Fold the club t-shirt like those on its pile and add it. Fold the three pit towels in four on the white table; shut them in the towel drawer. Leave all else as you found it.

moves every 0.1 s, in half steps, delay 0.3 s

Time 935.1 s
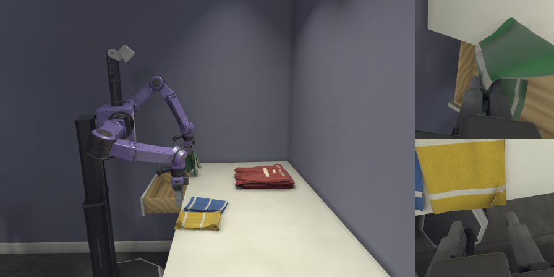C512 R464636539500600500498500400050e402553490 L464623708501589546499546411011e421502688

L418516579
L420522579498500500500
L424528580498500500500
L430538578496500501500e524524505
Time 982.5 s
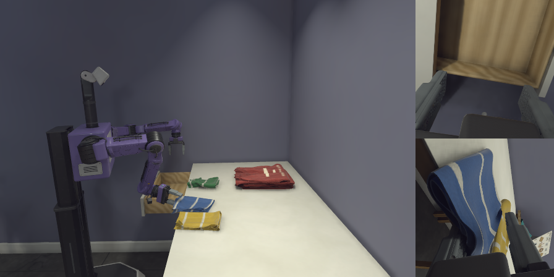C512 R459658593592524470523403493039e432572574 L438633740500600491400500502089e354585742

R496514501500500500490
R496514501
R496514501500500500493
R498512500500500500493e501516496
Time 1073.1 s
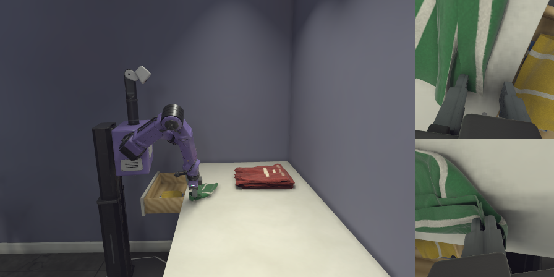C512 R477656604501593537499537407004e462537536 L469663662503600501400503492040e437599740

hold
L504502499500500500493
L506502501500500500487
L508502500
L508502500500500502493
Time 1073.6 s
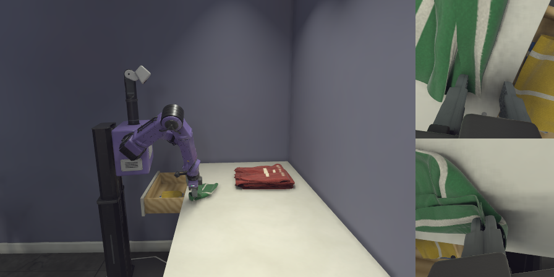C512 R477656604501593537499537407004e462537536 L469663662504600501400504492040e437600739

L511502502
L511502502500500500493
L513502501
L511502502500500500495
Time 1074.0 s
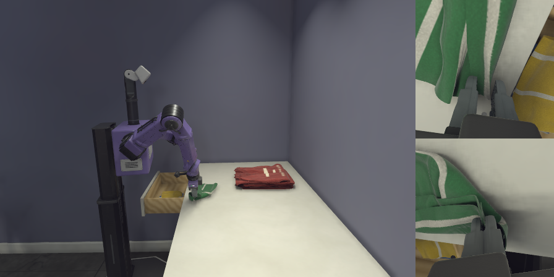C512 R477656604501593537499537407004e462537536 L470663662504600501400504491020e437600739

L511504502e500508498
L511502502
hold
hold
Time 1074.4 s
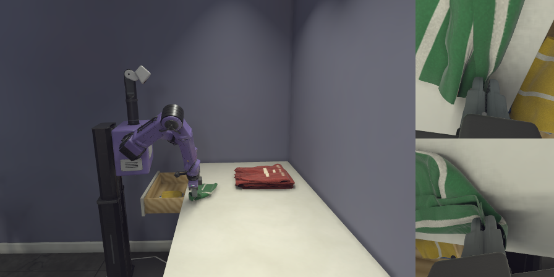C512 R477656604501593537499537407004e462537536 L472663662504600500400504492006e438599739

hold
L502504501500500500495
hold
hold
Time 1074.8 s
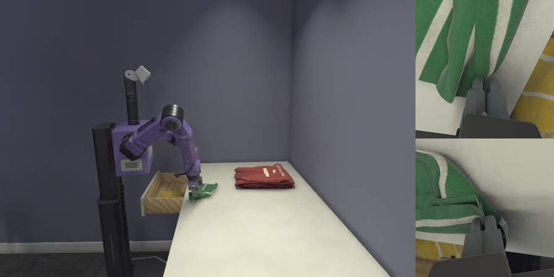C512 R477656604501593537499537407004e462537535 L473663662504600501400504492006e438600738

L502502501
hold
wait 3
R501496498498500500515 L498494500
R501492494494500501531 L496486501
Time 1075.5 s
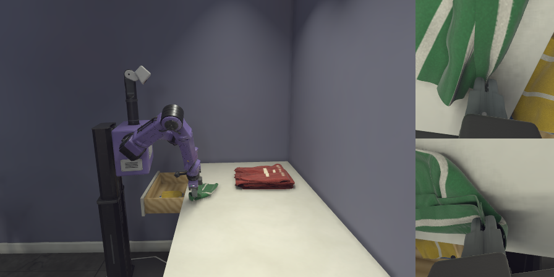C512 R477656604501593537499537407004e462537535 L473663662504600500400504492002e438600738

R500486492490496500500 L496478499
R499482488488492501511 L494474499
R499478488487486499500 L496474499
R499476486487484499500 L498474499
R501472485489482498500 L499470496
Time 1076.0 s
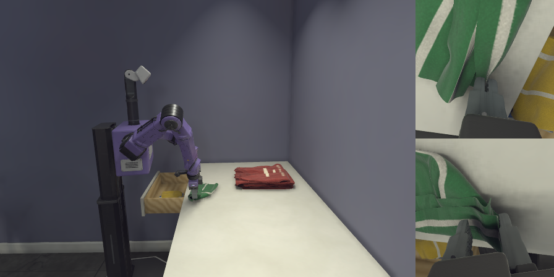C512 R477655603501594535499535406035e461536535 L473661662504600500400504492002e438599739

R500470484491478496503 L499460494500504500500e506486501
R502462481492470494500 L498444492500506500500e510478500
R503456477492462492500 L498430490500508502500e514470499
R504454472491458490500 L497420488500508502500e519458495
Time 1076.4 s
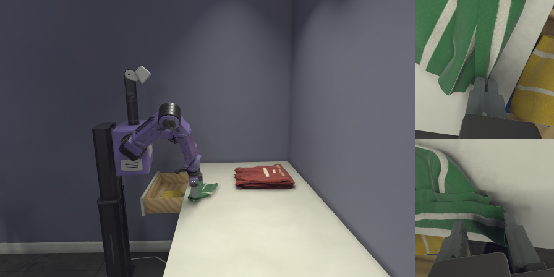C512 R477651601499596528507528404045e459535533 L472657662504600501400504492002e439597739

R504454472491456490503 L496414484500508502500e521452495
R506458472491456490500 L496414482500510500500e521452493
R506460472491456490500 L498414482500510500500e522450489
R504464472493456489500 L497412480500508500500e523448484
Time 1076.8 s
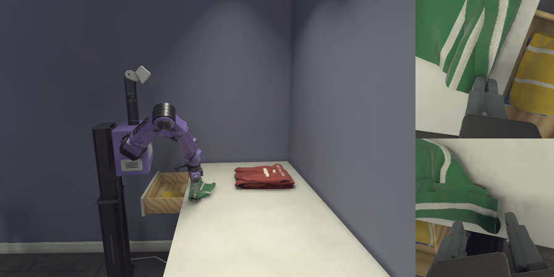C512 R478644597498597523527523406048e454534527 L472646660504600500400504495002e441592739

R504468474497456488500 L497412478e524444480
R504470474502456489500 L496410474e524442480
R504472474506456490500 L497410470
R504474474508456492500 L496410468
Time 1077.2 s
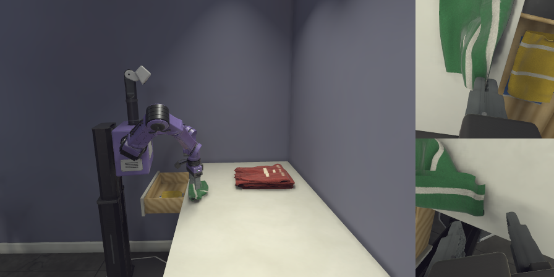C512 R479637592499598518551516416051e448535521 L472632657504600500400504501002e445584737

R503478477510456491500e462552445 L496410466
R503480479510456491500e463554449 L496410468
R501482479510456491500e467556455 L495412470
R502484481510458491500e469556458 L496418474
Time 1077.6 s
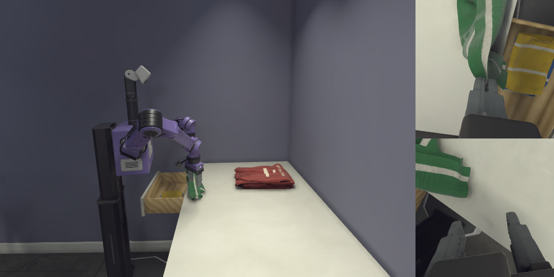C512 R479632588500598521572514432051e442539512 L471617653504600500400504501002e449573733

R503486485513458493500 L497422480
R503488487517458494500 L496426484
R502490489519458493500 L497430488e496454482
R500490492521458495500e475566473 L498434490e496460482
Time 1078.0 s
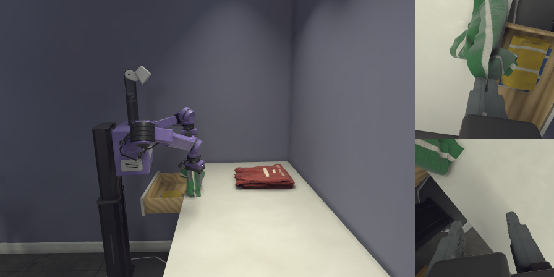C512 R480629585499596527587514453051e436549504 L471602648504600500400504501002e451562728

R498492492521458495500e481562480 L498438490
R500492492521460495500e484552485 L498440492500502500500
R499494494519460495500e492538492 L499444494
R499496496516468496500 L500456498
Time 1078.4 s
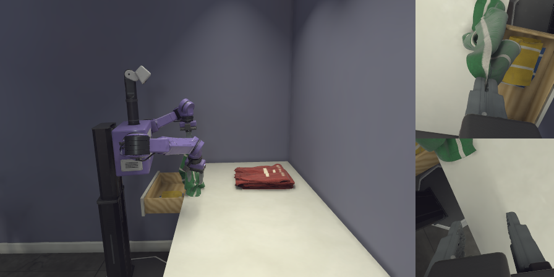C512 R480627583495594534596514474051e432559498 L470591646504600500400504501002e450554725

R498498499512476497500 L500470498
R500498500508486498500 L500484500
L500492500
hold
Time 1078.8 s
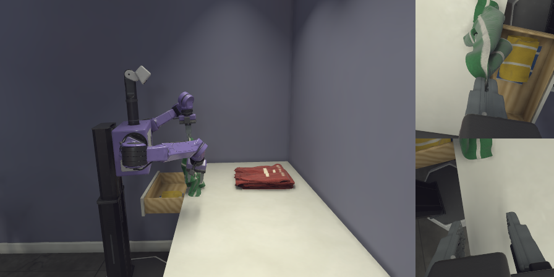C512 R480626581488589544599513502051e430567496 L470580644504600500400504502002e449548723

hold
hold
hold
hold
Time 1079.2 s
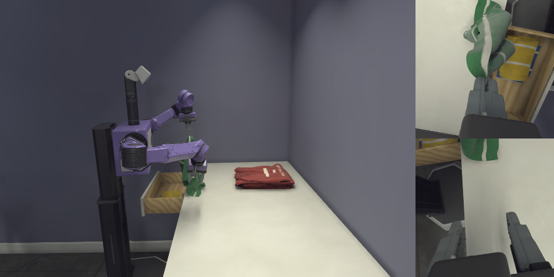C512 R480626581486587546599512508051e430567496 L470578644504600500400504502002e449546722

R498500500
hold
hold
hold
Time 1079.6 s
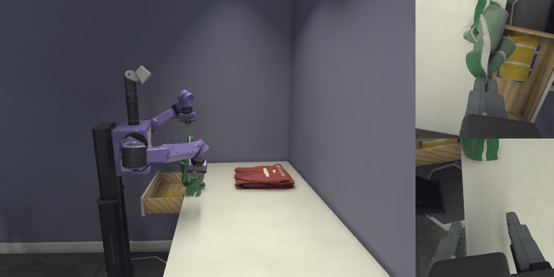C512 R480626581486587546599512508051e430567496 L470578644504600500400504502002e449546722

hold
hold
hold
hold
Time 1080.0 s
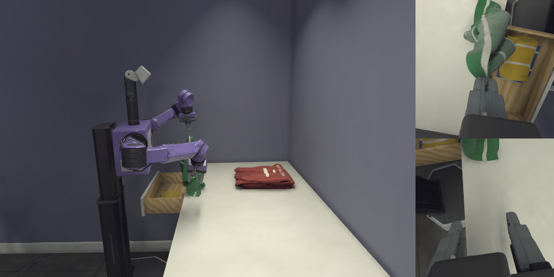C512 R480626581486587546599512508051e430567496 L470578644504600500400504502002e449546722

hold
R502492500504500501503 L503480503500500498500
R504484501508500500505 L510458506501500494500
R508470500516500500500 L516428508500500490500
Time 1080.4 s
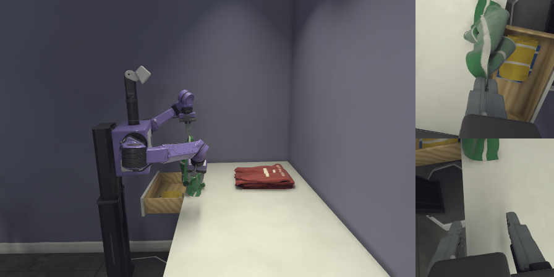C512 R480626581486587546599512508051e430567496 L470578644503600500400503502002e449546722

R510460500520500499504 L523408509499500488500e479454489
R510452500525500500500 L527394510501500485500e477450483
R510450500525500500504 L531390511500500484500
R513446501527500500500 L538390512500500482500
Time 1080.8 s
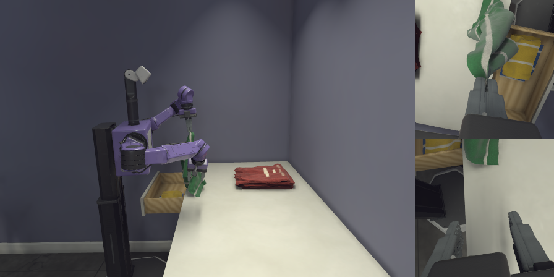C512 R481623582485585551599512509061e428569496 L472571645507600500400507502002e447543722

R513444501527500502504 L540392511499500480500
R513442501529500501500 L544392512499500478500
R510442500527500502500 L545396510500500475500
R508452500523500501500 L539414509499500480500
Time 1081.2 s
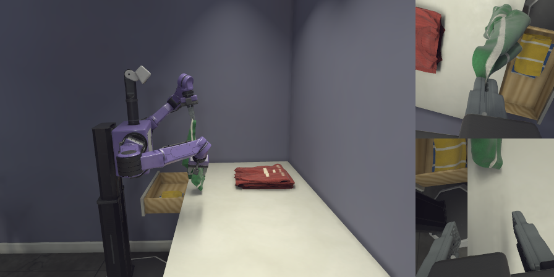C512 R482615581486578561599510510064e425574494 L476555647515599500401515502002e443534719

R506464501516500500500 L530438507500500484500e481472480
R504480499510500500500 L517464504
R502490500 L509484504
hold
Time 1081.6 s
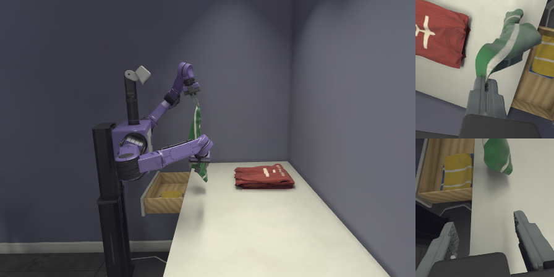C512 R484605581485566574599509512068e424577494 L484536648528596499404528502002e439527715

hold
L500500500
hold
hold
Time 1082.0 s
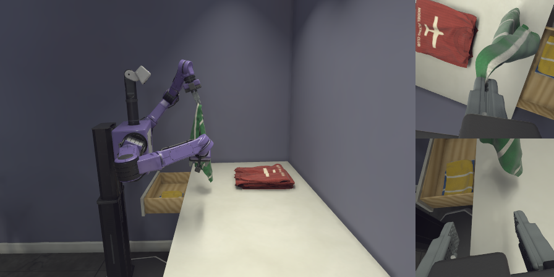C512 R485603581485564576599509512068e423578494 L486533649531595499405531502002e437525713

hold
hold
hold
hold
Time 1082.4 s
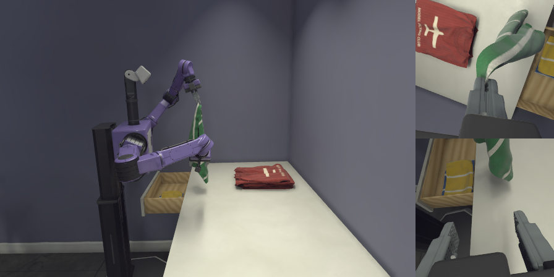C512 R485603581485564576599509512068e423578494 L486533649531595500405531502002e437525713

hold
hold
hold
hold
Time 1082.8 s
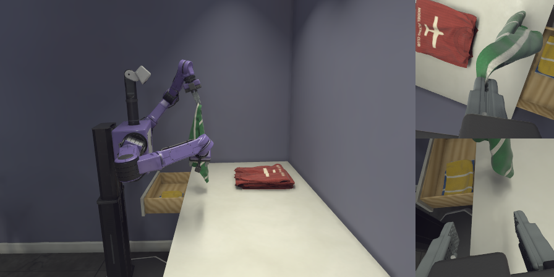C512 R485603581485564576599509512068e423578494 L486533649531595500405531502002e437525713

hold
hold
hold
hold
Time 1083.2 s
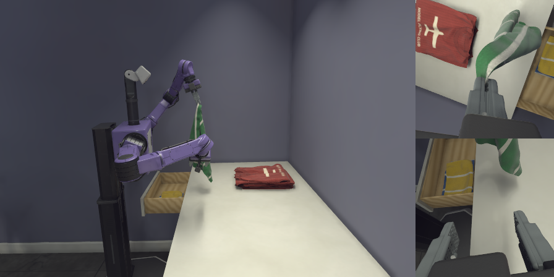C512 R485603581485564576599509512068e423578494 L486533649531595500405531502002e437525713

hold
hold
hold
hold
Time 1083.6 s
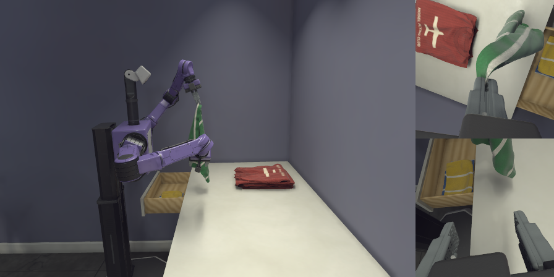C512 R485603581485564576599509512068e423578494 L486533649531595500405531502002e437525713

hold
hold
hold
hold
